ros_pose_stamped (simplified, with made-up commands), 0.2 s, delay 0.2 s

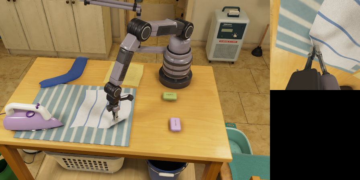R 400 -310 49, -1 0 -100, -74 -67 1, 2. Camera 1193 -132 985, -73 -7 -68, -9 100 0
pose: {position: {x: 0.4001, y: -0.3098, z: 0.0486}, orientation: {x: 0.913, y: -0.408, z: -0.005, w: 0.002}}
gripper: {position: 0.0022}

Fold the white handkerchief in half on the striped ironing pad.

pose: {position: {x: 0.3539, y: -0.3546, z: 0.0621}, orientation: {x: 0.914, y: -0.404, z: -0.009, w: 0.019}}
gripper: {position: 0.0054}
